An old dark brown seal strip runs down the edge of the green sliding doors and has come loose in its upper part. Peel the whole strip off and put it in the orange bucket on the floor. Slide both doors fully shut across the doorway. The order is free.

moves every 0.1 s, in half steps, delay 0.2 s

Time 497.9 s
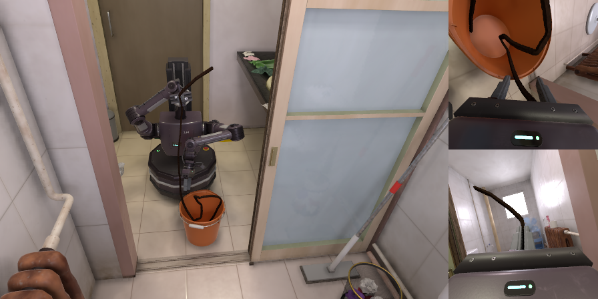C534 R455645571507462408402516486004e381699624 L457804583494581441478442422056e530725632

L504486507492522496500
L506482508489528495500
L508480509489530495497
L508480509488532493500
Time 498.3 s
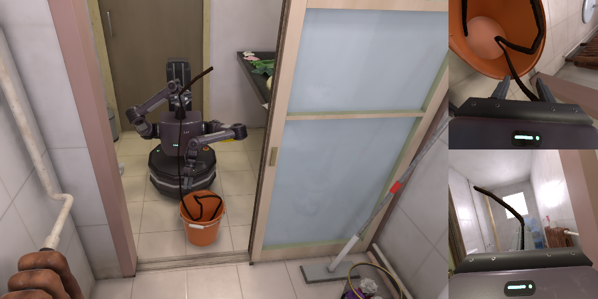C534 R455645571507462408402516486004e381699624 L458801584487578439465439430056e537726637

L507480510488532493500
L507480510489532495500
L508480512489532495500e546514551
L508480512488532493500
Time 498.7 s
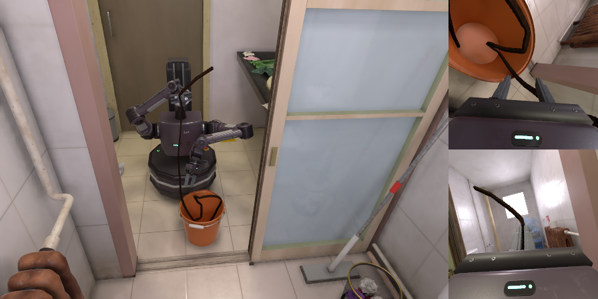C534 R455645571507462408402516486004e381699624 L460797586475573437447435446053e548729646

L507480510488532493500
L508480512491532494500
L506480513490532492497
L505480511488532493500
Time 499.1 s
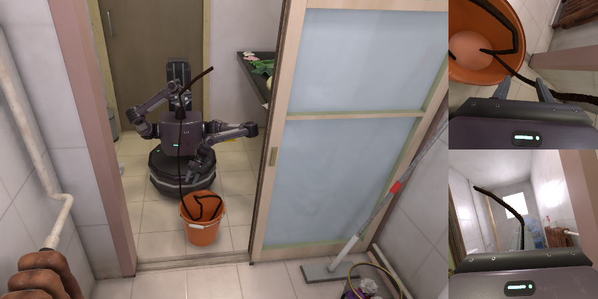C534 R455645571507462408402516486004e381699624 L462793588463570439433434466053e557733657

L506480508487530495500
L503478505483528492500
L497476502478526493500
L493474497476522492500
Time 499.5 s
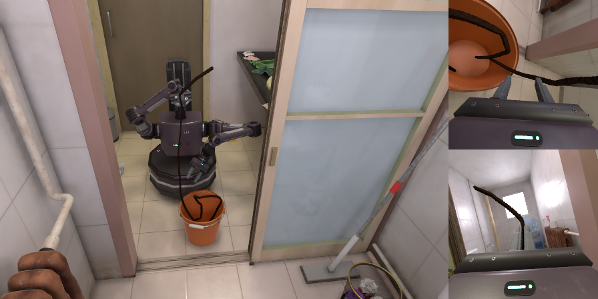C534 R455645571507462408402516486004e381699624 L463788590453566441424436490050e562738665

L492472496473520492500
L491472497473518492500
L492472496472518495500
L491472494471520493500
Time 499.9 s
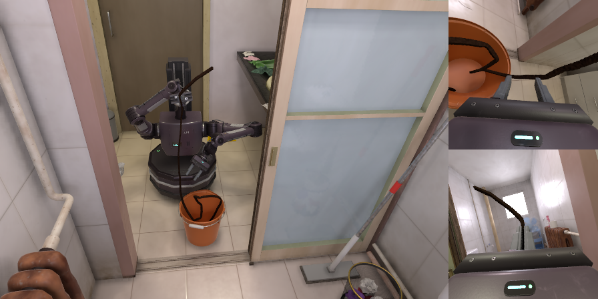C534 R455645571507462408402516486004e381699624 L462783590446557437421441514050e564740670

L489472495473520492500
L491470497473518492500
L491472497472518495500
L489472498471520493500e505508514
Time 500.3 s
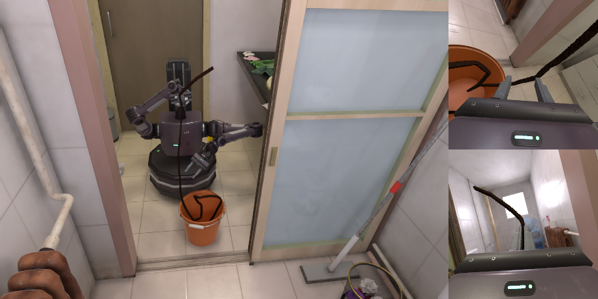C534 R455645571507462408402516486004e381699624 L460777588440546435421451538050e566743673

L491472497471520493500e502500513
L491470497471520493500e502504511
L492472498473518492500
L492472498473518492500
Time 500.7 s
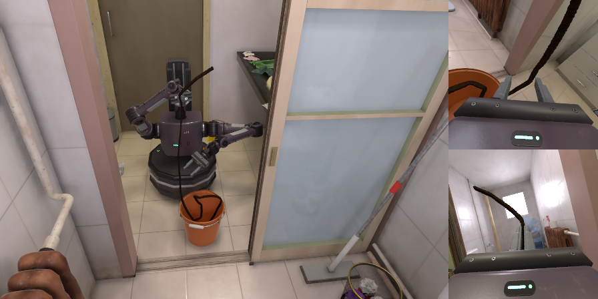C534 R455645571507462408402516486004e381699624 L458771588432535436427465559050e566744676

L489474498474520494500
L489472498472520495500
L490472500471518493500
L493476500476516492500
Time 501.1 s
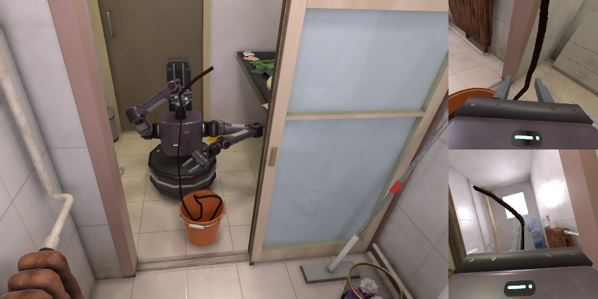C534 R455645571507462408402516486004e381699624 L456765587424526440435483574050e567746677

L493480500479516495500
L493484500485512496500
L496490501491506497500
hold
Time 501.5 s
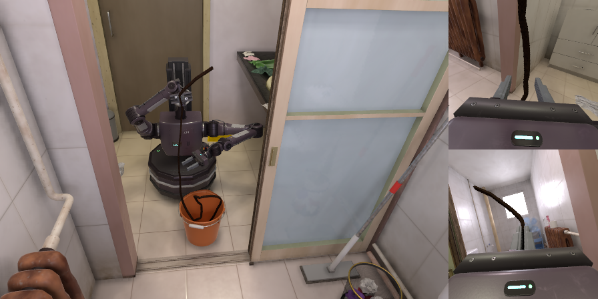C534 R455645571507462408402516486004e381699624 L455761587419520445443498582050e567746676

hold
hold
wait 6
L481502493500500500494
L463506484500500500488
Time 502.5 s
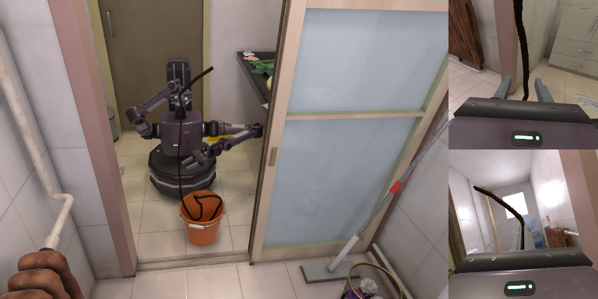C534 R455645571507462408402516486004e381699624 L454760587419519445444500583050e567746676

L458508480
L463506484500500500486
L472504490e488488467
L481502493e490490478
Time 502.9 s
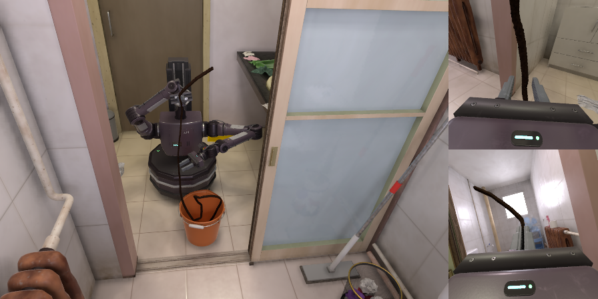C534 R455645571506462408402516486004e381699624 L446762583418519445444500583031e564744666

L491500497e495494489
hold
hold
L498498501500500500470
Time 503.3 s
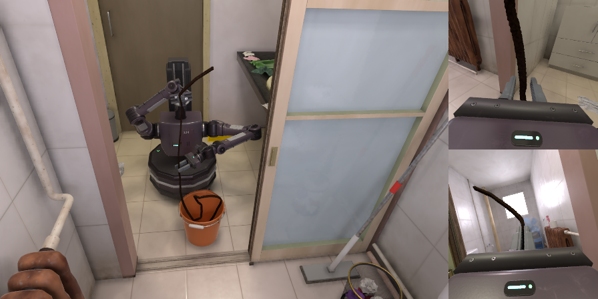C534 R455645571507462408402516486004e381699624 L444762582419519445444500583031e562742663

hold
hold
hold
hold
hold
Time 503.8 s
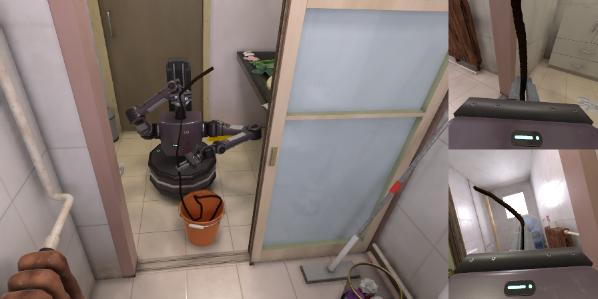C534 R455645571507462408402516486004e381699624 L444762582419519445444499583004e562742663

hold
hold
hold
hold
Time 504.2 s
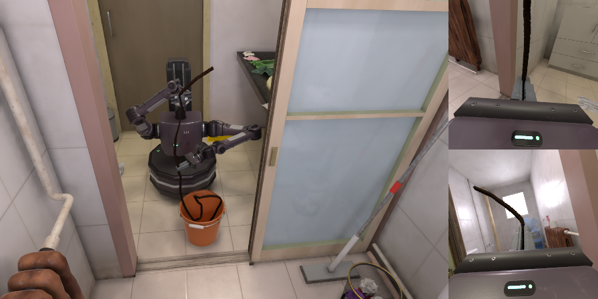C534 R455645571507462408402516486004e381699624 L444762582418519445444499583004e562742663

hold
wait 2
R499514488501500504500 L529502493507492507500
R500528476502500511500 L558506485516482513500
R502534467503498512500 L568508483520478515500
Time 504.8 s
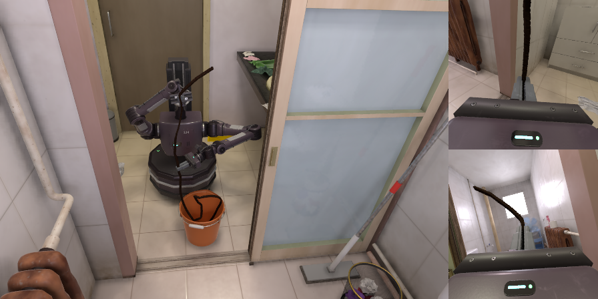C534 R455645571507462408402516486004e380699624 L445762582419519445444498583004e563743665

R501532470503498512500 L565506485521478517500
R499536470503498512500 L566506484520478518500
R500534471503498512500 L566506484520478518500
R501534470502496513500 L568506483518478519500
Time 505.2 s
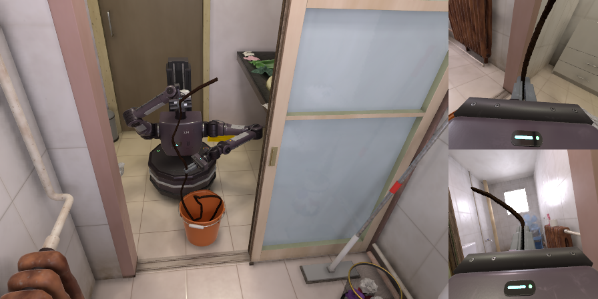C534 R456653564511465407401507485004e375702621 L459764578426519435433479571004e567748676

R501534470502496513500 L568506483518478519500
R501534470501496512500 L567506481518478519500
R500532471501498512500 L565504482516478520500
R500534468502498513500 L566504484515476522500
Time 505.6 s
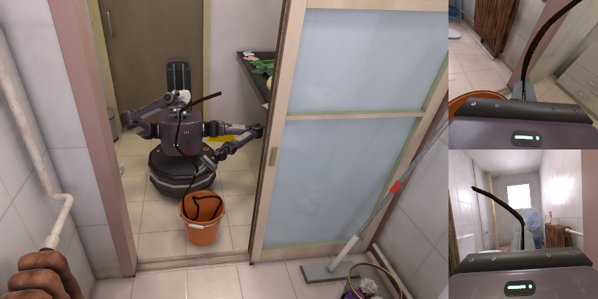C534 R456661557516468407401498483004e370705620 L475766574435518426427460555004e568751685

R501532470502496513500 L568506486515478522500
R500532471502496513500 L568506486515478522500
R499530474501496512500 L564504483512480521500
R500520483 L539502490507488514500
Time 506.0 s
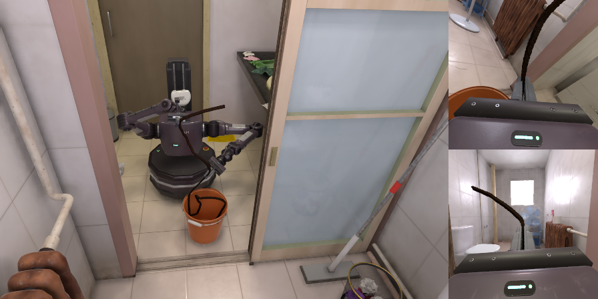C534 R457668550521471407402489481004e366707619 L490767570445518418427442537004e568754692

R499506496499498503500
L498498501500498500500
hold
hold
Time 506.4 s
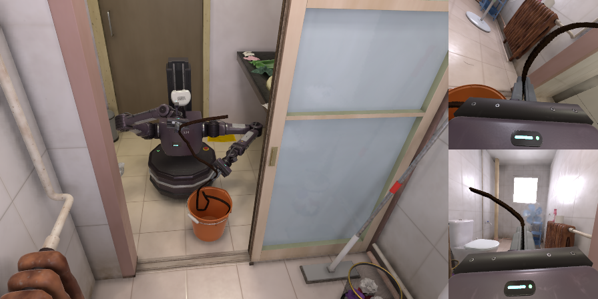C534 R457672547524472407403485480004e364708619 L497768569450517415430435528004e568754694

hold
hold
hold
L497496499
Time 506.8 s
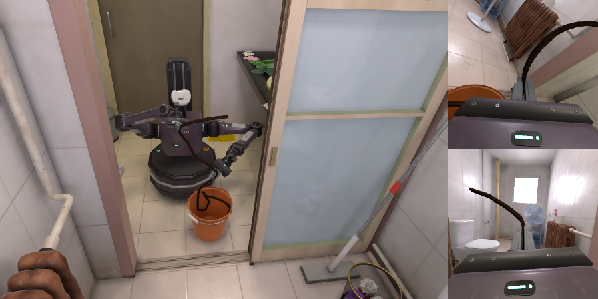C534 R457672547524472407403485479004e364708619 L496768569450517415429435528004e568754694

hold
hold
hold
hold
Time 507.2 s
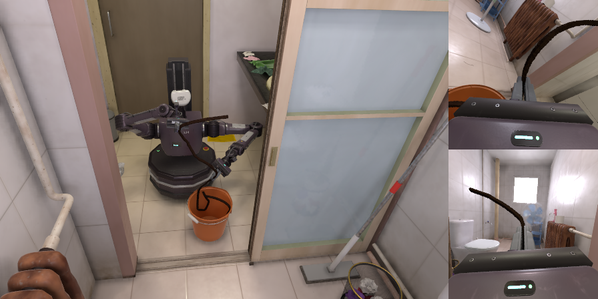C534 R457672547524472407403485479004e364708619 L496768568450517415429435528004e568754693

hold
hold
hold
hold
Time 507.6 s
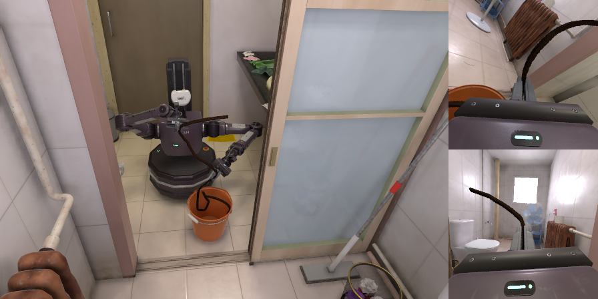C534 R457672547524472407403485479004e364708619 L496768568450517415429435528004e568754693

hold
hold
hold
hold
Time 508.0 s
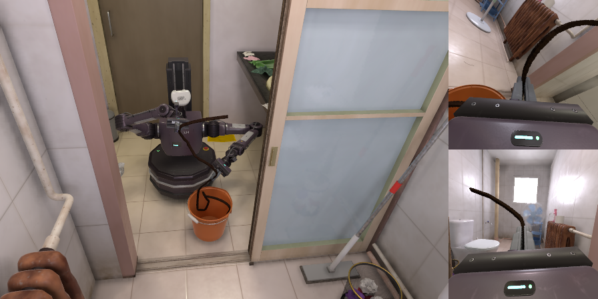C534 R457672547524472407403485479004e364708619 L496768568450517415429435528004e568754693

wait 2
R493526493 L485528481514504495500
R490554485500498500500 L471560464528506491500e496472426
R487568477500496500500 L464574457532508490500
R489564483 L466570458531506489500
R490562482501496502500e476512500 L466574458530506487500
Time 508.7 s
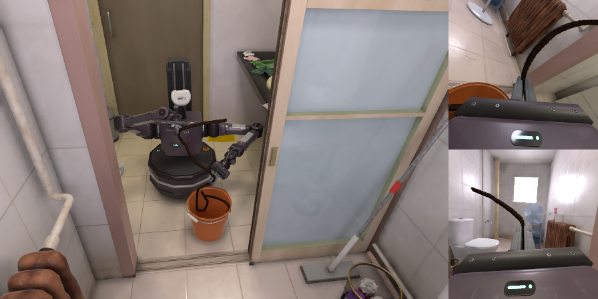C534 R456680544525472407403485479004e359712617 L492777563448530420428435522004e568750681

R490564482501496502500e476510504 L468572459530506487500
R489564483500496500500 L468572459530506487500
R489564483500496500500 L469570461529506485500
R489562481500496500500 L469570461529506483500
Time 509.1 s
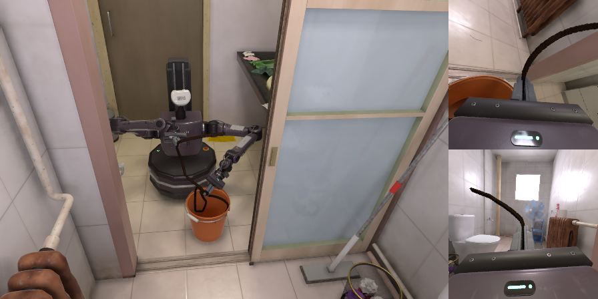C534 R454694540527472408404485476004e354714618 L485793554448552433423438512004e562745660

R492556477498496501500 L471566457528504484500
R501526451 L489540437517502489500
R511492430500498500500 L507514425e448494441
R511484449 L510498447e468494466
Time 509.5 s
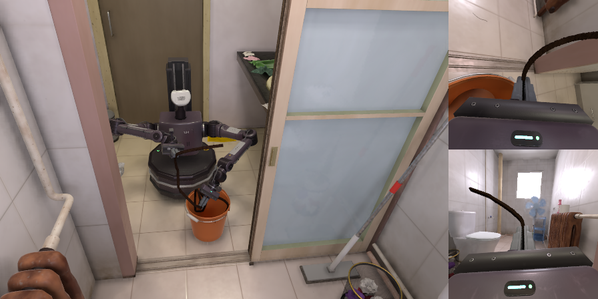C534 R452707534529472409405485474004e353715617 L478808544452570448417445503004e549743642

Le490502490
L502496499
hold
hold
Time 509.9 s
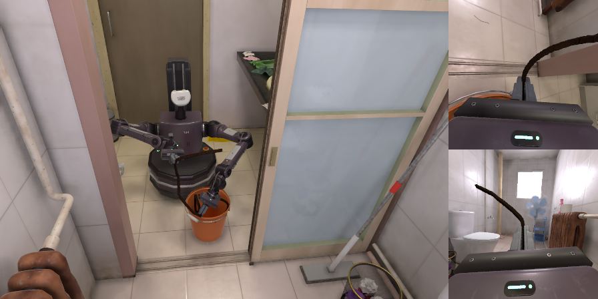C534 R454705525530472409405485474004e357715616 L480809535452571448416446503004e546742638

hold
hold
hold
hold
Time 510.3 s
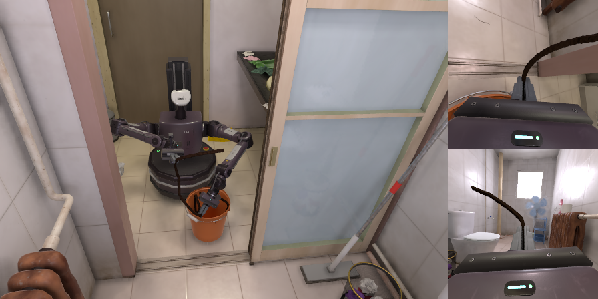C534 R453705525530472409405485474004e357715616 L480809535452571448416446503004e546742638

hold
hold
hold
hold
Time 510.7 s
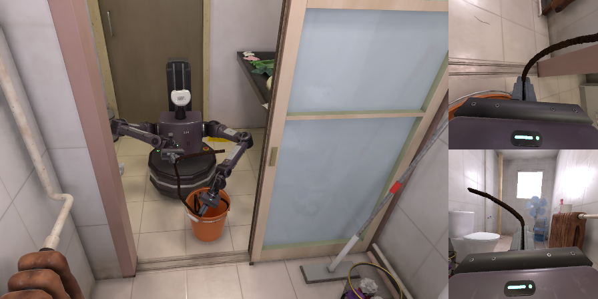C534 R453705525530472409405485474004e357715616 L480809535452571448416446503004e546742638

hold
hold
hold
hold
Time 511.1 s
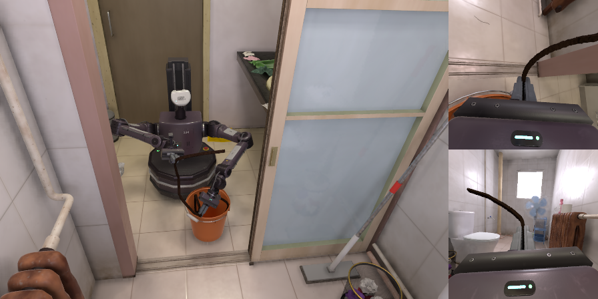C534 R454705525530472409405485474004e357715616 L480809535452571448416446503004e546742638

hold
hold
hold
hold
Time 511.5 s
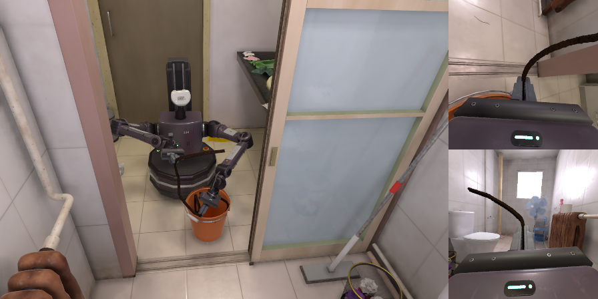C534 R454705525530472409405485474004e357715616 L480809535452571448416446503004e546742638

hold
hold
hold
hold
